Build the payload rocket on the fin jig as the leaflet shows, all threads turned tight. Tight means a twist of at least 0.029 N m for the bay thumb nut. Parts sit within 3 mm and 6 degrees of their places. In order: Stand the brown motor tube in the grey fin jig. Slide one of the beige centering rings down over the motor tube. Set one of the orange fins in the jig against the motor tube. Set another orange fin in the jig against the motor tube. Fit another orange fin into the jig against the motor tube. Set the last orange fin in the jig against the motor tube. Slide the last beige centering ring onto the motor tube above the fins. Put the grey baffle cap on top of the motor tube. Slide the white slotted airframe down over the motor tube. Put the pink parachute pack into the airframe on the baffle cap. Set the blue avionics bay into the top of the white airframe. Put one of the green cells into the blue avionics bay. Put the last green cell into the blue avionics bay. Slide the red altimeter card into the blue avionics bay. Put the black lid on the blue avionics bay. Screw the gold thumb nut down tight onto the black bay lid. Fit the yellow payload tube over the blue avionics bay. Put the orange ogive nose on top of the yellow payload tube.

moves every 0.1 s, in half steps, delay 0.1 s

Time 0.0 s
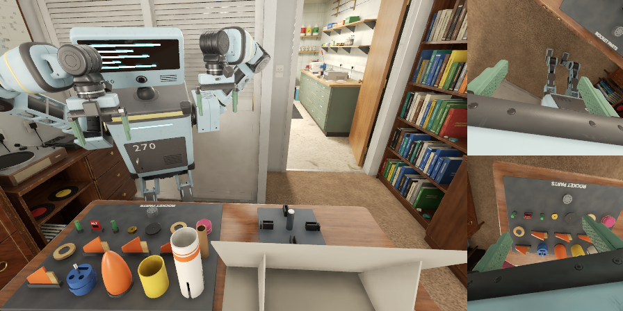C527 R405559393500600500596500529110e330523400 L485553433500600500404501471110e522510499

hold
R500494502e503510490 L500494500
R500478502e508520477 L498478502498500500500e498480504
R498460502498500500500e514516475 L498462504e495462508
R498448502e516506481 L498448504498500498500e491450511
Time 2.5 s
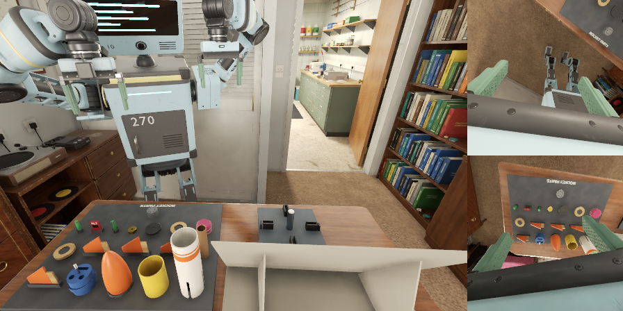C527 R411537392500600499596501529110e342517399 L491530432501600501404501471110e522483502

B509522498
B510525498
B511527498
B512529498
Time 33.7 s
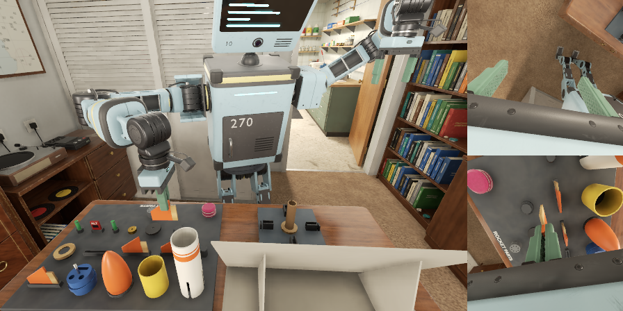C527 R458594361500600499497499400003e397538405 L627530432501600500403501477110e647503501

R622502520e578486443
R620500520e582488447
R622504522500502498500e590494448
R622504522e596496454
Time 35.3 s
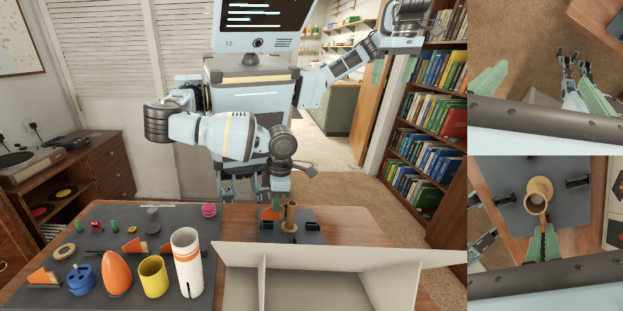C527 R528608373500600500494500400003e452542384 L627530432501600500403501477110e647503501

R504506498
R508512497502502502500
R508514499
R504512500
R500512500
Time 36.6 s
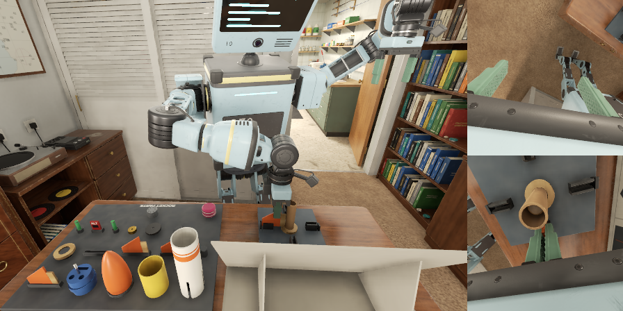C527 R529614373499600501493500400003e454546384 L627530432501600500403501477110e647503501

hold
R498504500500500500515
hold
hold
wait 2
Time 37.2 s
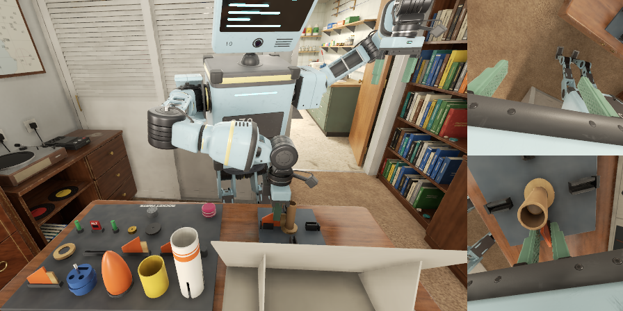C527 R528615373499600501493501400018e454546384 L627530432501600501403501477110e647503501

hold
hold
R500484500
R500464500500500500506
R492446497
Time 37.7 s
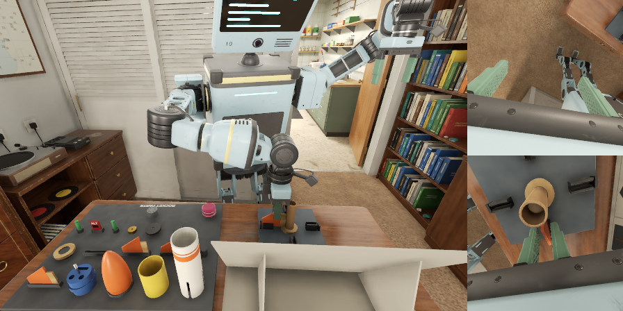C527 R529611373500600500493500400024e453544384 L627530432501600500403501477110e647503501

R475440492 L500500500
R444448483500498500500
R416464475e422474509
R393482467500498500500
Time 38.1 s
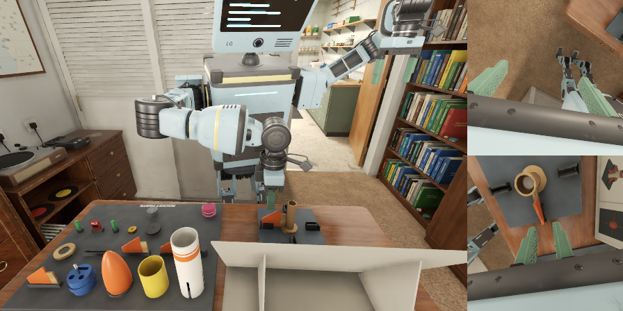C527 R518600370500600500494500400024e442538385 L627530432500600500403501477110e647503501

R385494464500498500500
R379500464500496500500
R379500464
R379498464
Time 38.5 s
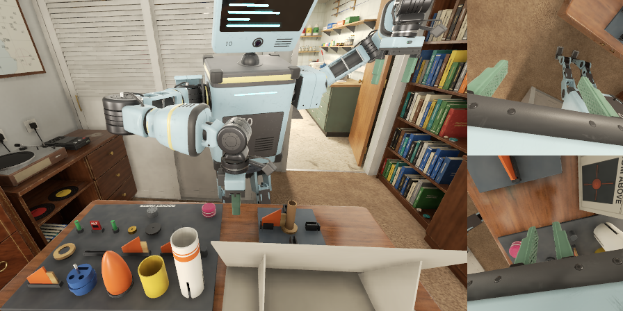C527 R492599362500600500497500400024e420539390 L627530432501600500403501477110e647503501

R381500464500498502500e419500541
R381500464e427498542
R389502465500498500500
R407518472500498500500
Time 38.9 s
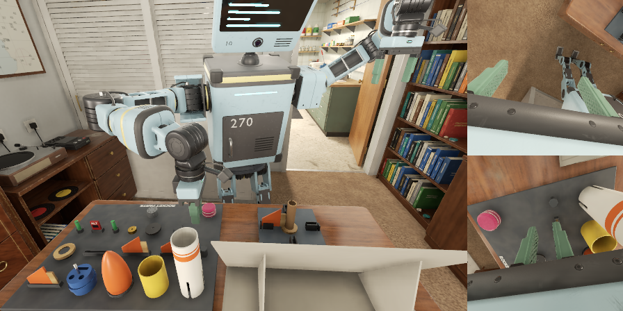C527 R467600354500600500498500400024e404539399 L627530432501600500403501477110e647503501

R434530479
R463536489
R486534495
R500520500
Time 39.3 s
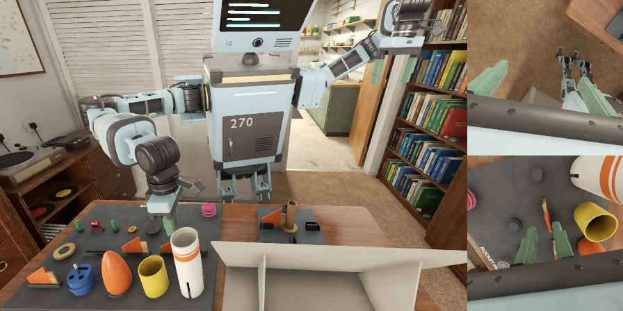C527 R457606351500600500499500400024e400542402 L627530432501600500403501477110e647503501

R502508500500498500500
R500500500
hold
R500502500
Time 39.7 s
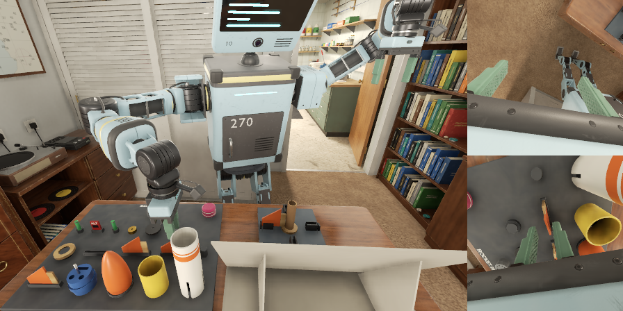C527 R457607351500600500499500400024e400543402 L627530432501600500403501477110e647503501

R500512500
R500526498
R500538498
R500542498
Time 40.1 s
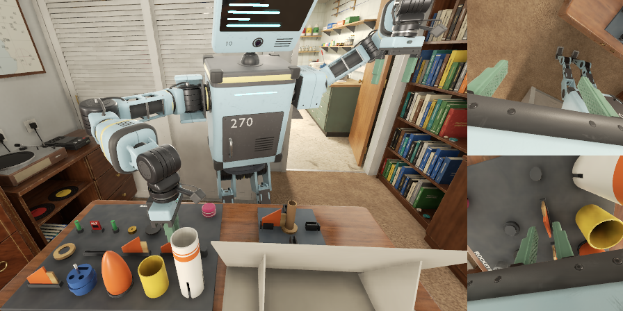C527 R457612351500600500499500400024e401545402 L627530432501600500403501477110e647503501

R500534498498500502500
R500520498
R500508500
hold
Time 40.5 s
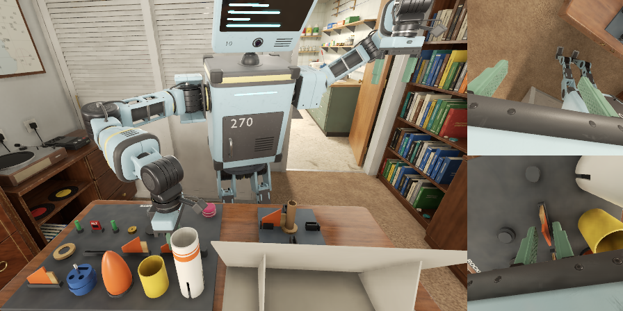C527 R457617351499600499499499400024e401547401 L627530432501600500403501477110e647503501

hold
R500500500500500500476
hold
hold
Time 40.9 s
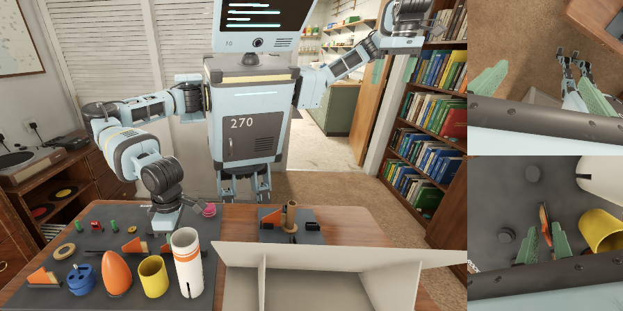C527 R457617351499600499499499400008e401547401 L627530432501600500403501477110e647503501

hold
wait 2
R500496500
R500492500
R500486500
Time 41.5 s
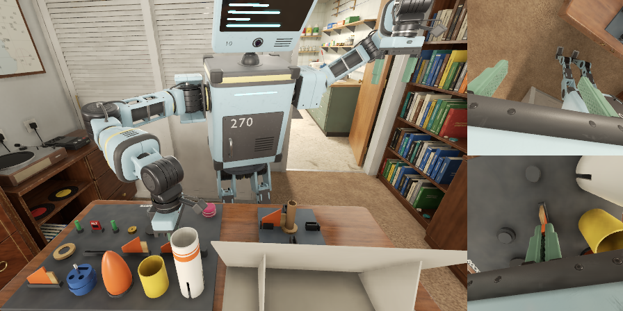C527 R457617351499600499499499400003e401547401 L627530432501600500403501477110e647503501

R500482500
R500472500500496500500e498482500
R506462499500488500500
R526448502500474500500
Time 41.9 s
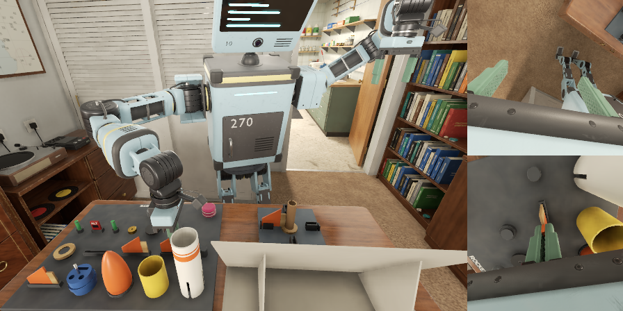C527 R457613351499600499500499400003e401545402 L627530432501600500403501477110e647503501

R553438506502460500500
R585450509502448500500
R611468513500444500500
R624486514500442500500
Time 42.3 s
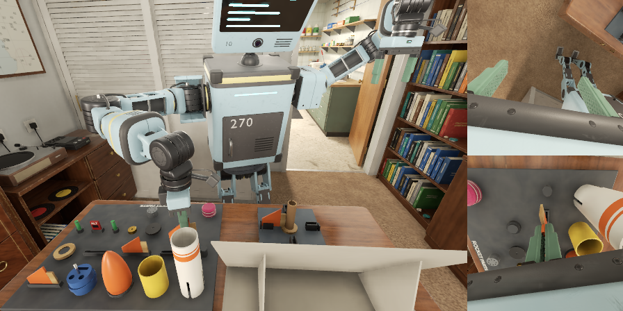C527 R468602352500600500528500404003e406540398 L627529432501600500403501477110e647503501

R628494515500438500500e593492456
R628498515500436498500e599492462
R628496513500436498500
R628498515500436500500
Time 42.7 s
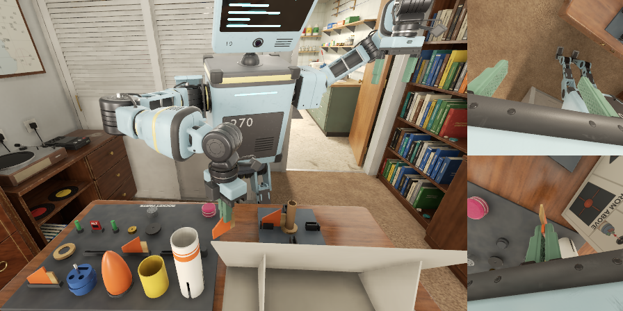C527 R499599355500600499572500431003e432539387 L627529432501600500403501477110e647502501

R628498515500438500500
R628498513500442498500
R620504514500448498500
R597520512500454500500
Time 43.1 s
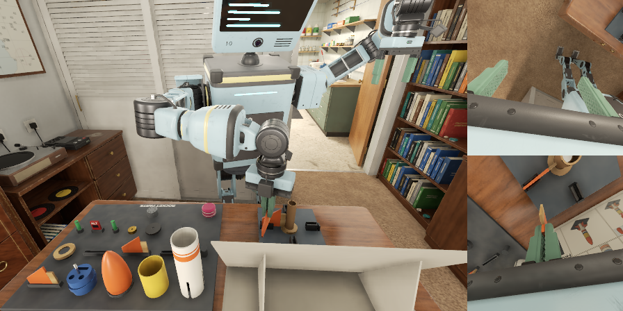C527 R522599358500600500593500464003e450540384 L627530432501600501403501477110e647502501

R569536508498462500500
R536542503498474498500
R512536501500486498500
R500520500
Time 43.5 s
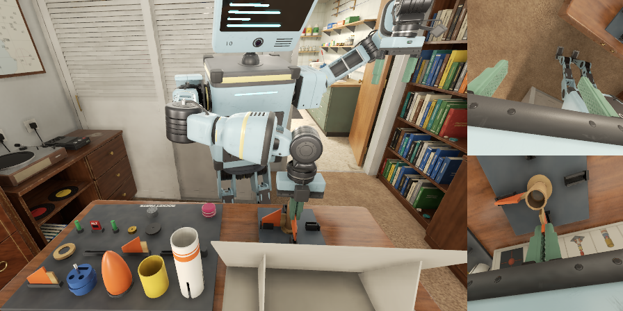C527 R539606360500600499600500493003e466545385 L627530432501600501403501477110e647502501

R500508500
hold
hold
R501504506498500500500
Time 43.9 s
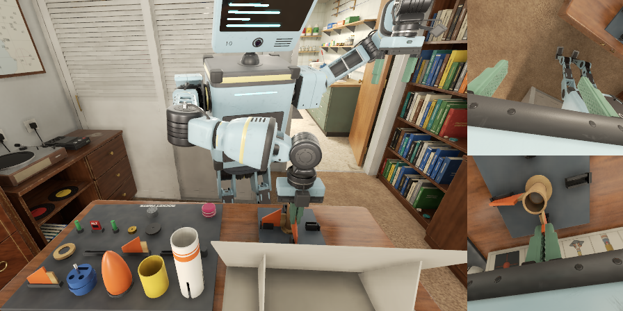C527 R539608360500600500600500494003e466546385 L627530432501600500403501477110e647502501

R501508512
R499512510
R498512504
R500514500
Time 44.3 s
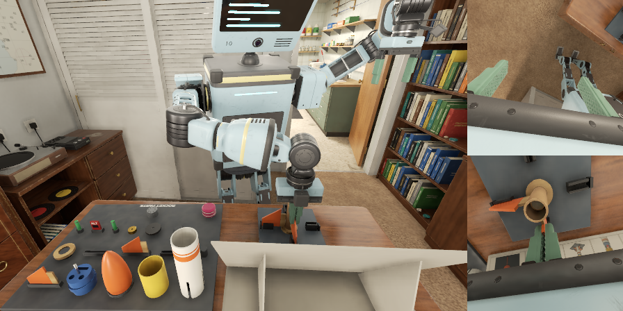C527 R539610362500600499600500494003e465546385 L627530432501600500403501477110e647503501

R500514498
R500514498
R500512498
R500512498
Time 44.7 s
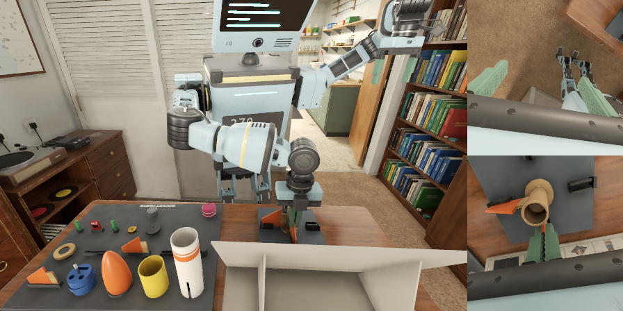C527 R539613362500600499600500494003e466548385 L627530432501600500403501477110e647503501

R500510500
R500506500
hold
hold
R500504500498500502515
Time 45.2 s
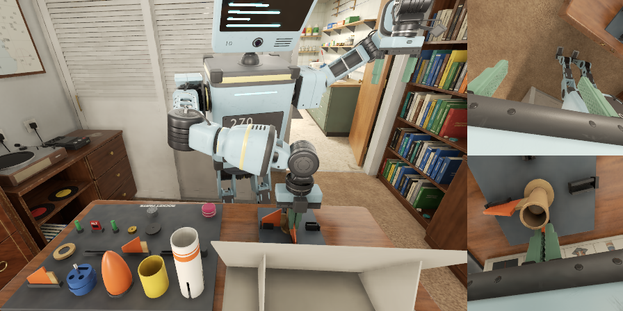C527 R539614362500600499600500494003e466549385 L627530432501600500403501477110e647502501

hold
R502502500500500500500
R500498500
R500498500
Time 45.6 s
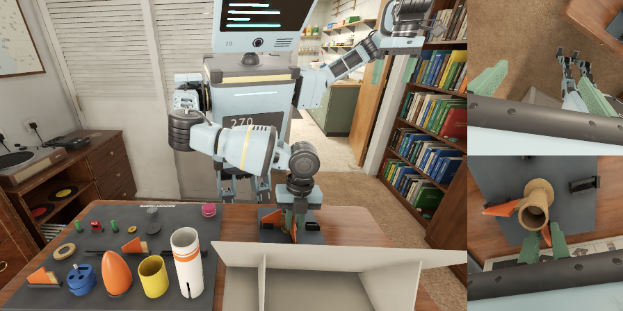C527 R539615362499600498600501494018e466549385 L627530432501600500403501477110e647503501

hold
hold
R500484500
R500464500500502500500
R496446498500506500500
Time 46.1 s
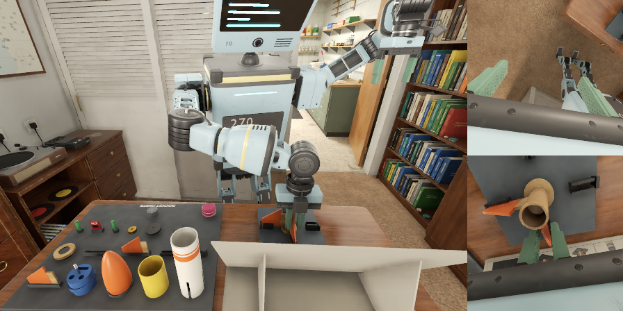C527 R539612361499600498600500494018e466547385 L627530432501600501403501477110e647503501

R488442499500510500506
R462452497500516500500e461466495
R433470494500524500500
R403486488502534500500
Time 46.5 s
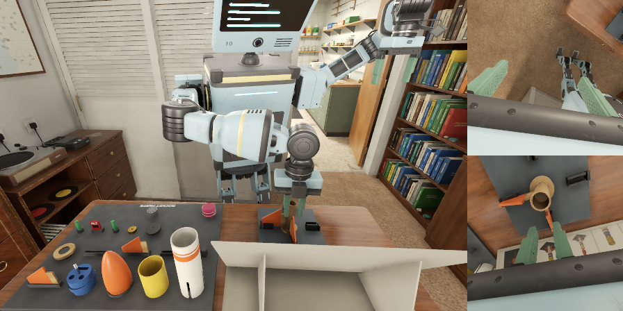C527 R533601361499600498599500484024e458540384 L627530432500600500403501477110e647503501

R383494488502540500500
R375498489502544500500
R377500488500548500500
R377500488500550500500
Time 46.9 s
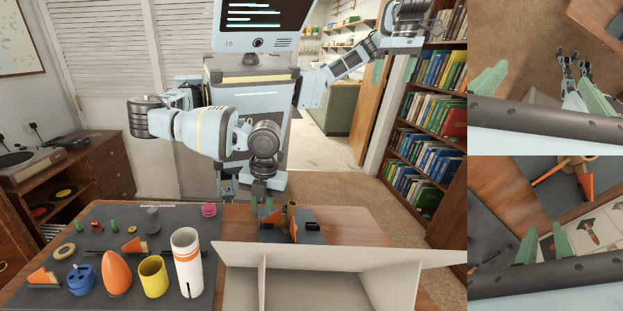C527 R512600359500600499591500459024e439540385 L627530432501600500403501477110e647503501

R379500490502552500500e400494532
R381500490502552502500
R383500490500550502500
R383500488500550500500
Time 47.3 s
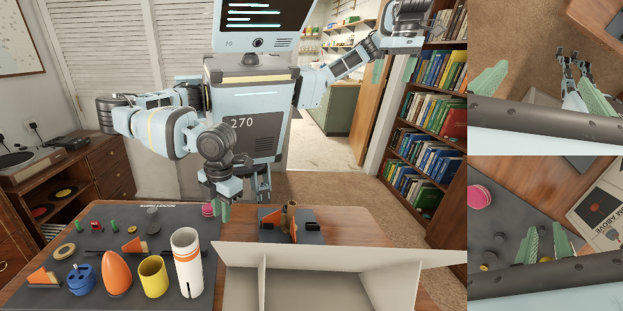C527 R482600356499600499566500425024e413539394 L627530432501600500403501477110e647503501

R383500488500550500500
R379500488500550500500
R377500488500548500500e434500554
R377500488502544500500
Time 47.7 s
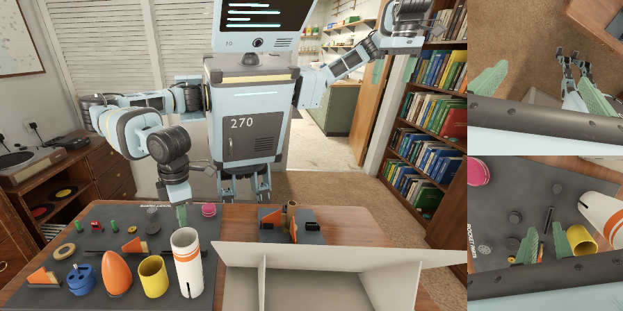C527 R456600354500600499533499406024e396540406 L627530432501600500403501477110e647503501

R383502488500540500500
R403512490500534502500
R429524494500528502500
R461532495500518500500
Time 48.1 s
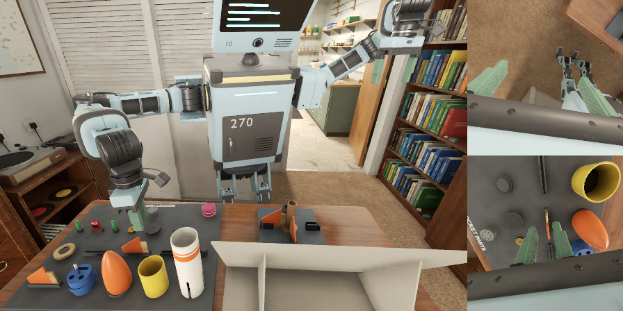C527 R434602352500600500506500400024e388542414 L627530432501600500403501477110e647503501

R486532497500510500500
R498520498
R500508500
hold
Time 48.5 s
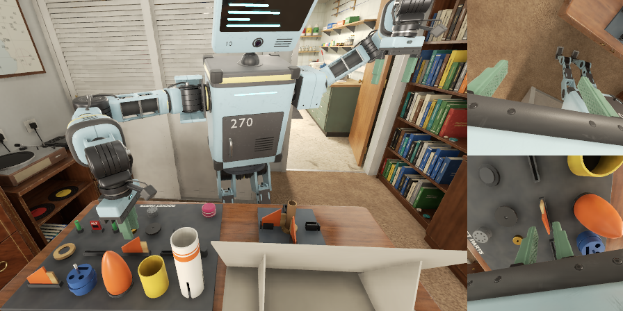C527 R430607351500600500499500400024e387544415 L627530432501600500403501477110e647503501

hold
R500512500
R500526500
R500540502
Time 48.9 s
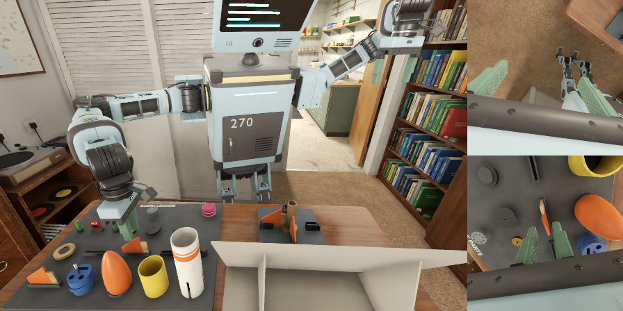C527 R430610351500600500499500400024e388545415 L627530432501600500403501477110e647503501

R500544502498500500500
R500536502
R500520500
R500508500
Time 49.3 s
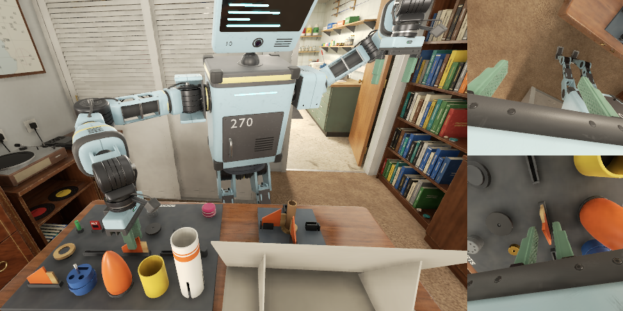C527 R430617351500600499499499400024e388547414 L627530432501600500403501477110e647503501

hold
hold
R500500500500500500476
hold
hold
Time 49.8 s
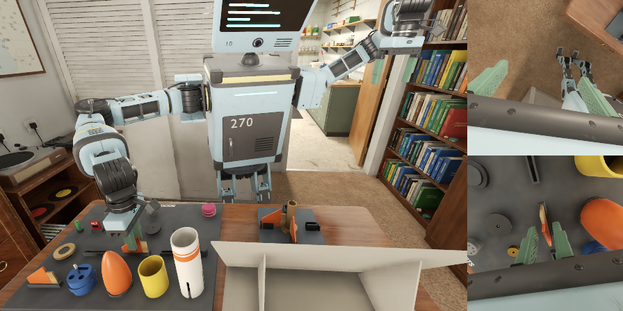C527 R430618351500600499499499400011e388547414 L627530432501600500403501477110e647503501

hold
hold
hold
R500496500
R500492500
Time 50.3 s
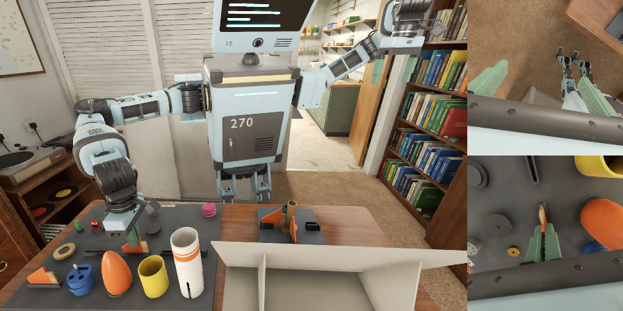C527 R430617351500600499499499400003e388547414 L627530432501600500403501477110e647503501

R500486500
R502482500
R502472500500504500500e500486500
R506464501500508502500
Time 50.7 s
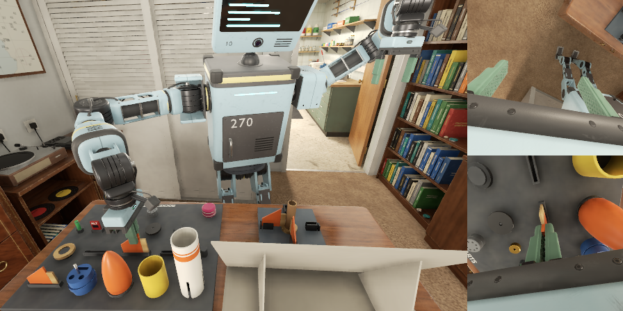C527 R430613351500600499498499400003e388545415 L627530432501600500403501477110e647503501

R529452508500516500500
R558446517500524500500
R587452527500532500500
R607462531502536500500
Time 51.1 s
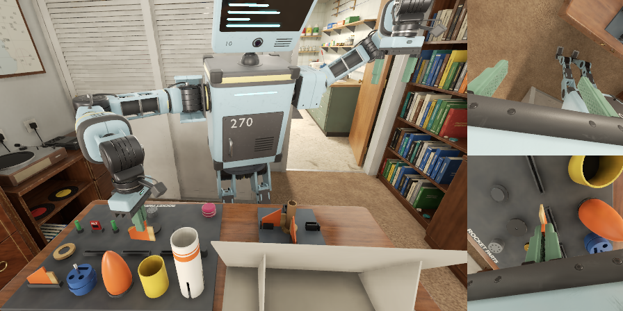C527 R442603355499600499481499402003e390542412 L627530432501600500403501477110e647503501

R615470534502538500500e542480456
R617470534500542500500e550476454
R617470536500544498500e560480451
R619470536500546498500e568480450
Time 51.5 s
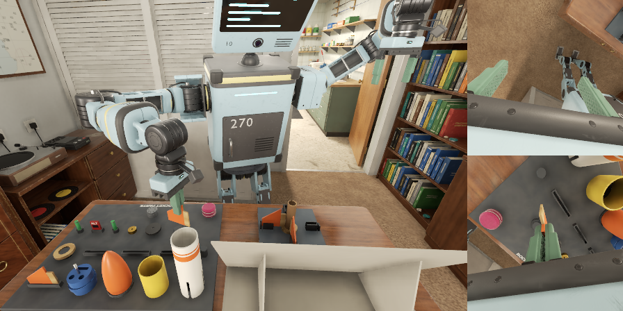C527 R466596362499600499453499412003e401538402 L627530432501600500403501477110e647503501

R617472536502548498500e574478452
R617472534502550498500e582478453
R617472534500550500500e589476456
R617472534500550500500e593474462
